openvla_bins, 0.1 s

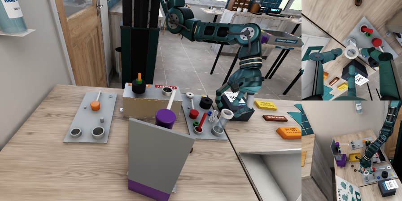R 301 23 573, -10 77 63, -21 -63 75, 57, tips 0 -37 153, 32 18 152, -32 18 152. Base. Camera 505, 10 -78 -62

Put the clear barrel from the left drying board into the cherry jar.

127 134 132 128 128 128 98 128 128 128 128 128 128 128 128 128 128 128 128
